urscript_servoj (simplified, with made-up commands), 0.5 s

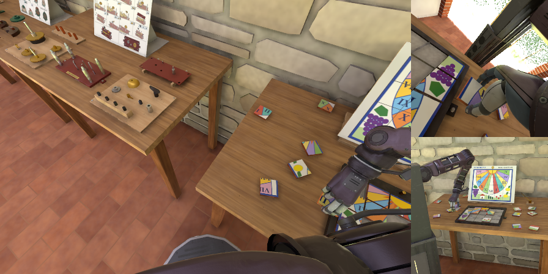R joints -4 104 -45 109 128 -62 -140, 193 -388 908, 1 0 -100, -61 79 0, 52, tips 13 6 105, 20 70 105, 5 71 106, -9 36 48, -18 35 43. Torso joints 723. Base. Camera 120 -17 1433, 55 -10 -83, -19 -98 0
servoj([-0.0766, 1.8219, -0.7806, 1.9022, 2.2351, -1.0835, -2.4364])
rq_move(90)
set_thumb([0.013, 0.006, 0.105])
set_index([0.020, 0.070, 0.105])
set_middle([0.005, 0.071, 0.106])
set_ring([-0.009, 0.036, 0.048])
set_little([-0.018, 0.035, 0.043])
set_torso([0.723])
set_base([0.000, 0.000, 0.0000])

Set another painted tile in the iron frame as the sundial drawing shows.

servoj([-0.1105, 1.8891, -0.8511, 1.9842, 2.0677, -1.0874, -2.6553])
rq_move(137)
set_thumb([0.015, 0.014, 0.104])
set_index([0.019, 0.065, 0.105])
set_middle([0.005, 0.067, 0.105])
set_ring([-0.009, 0.035, 0.048])
set_little([-0.018, 0.035, 0.044])
